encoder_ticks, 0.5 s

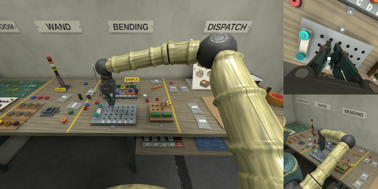R joints 115 1 73 91 -64 -74 72, 634 266 872, 0 0 -100, 19 -98 0, 10. Torso joints 458. Base. Head 7 37. Camera 137 11 1321, 79 10 -60, 12 -99 0
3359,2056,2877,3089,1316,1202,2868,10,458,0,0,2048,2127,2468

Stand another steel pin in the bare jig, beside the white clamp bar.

3353,2011,2871,3055,1320,1220,2928,0,458,0,0,2048,2127,2468
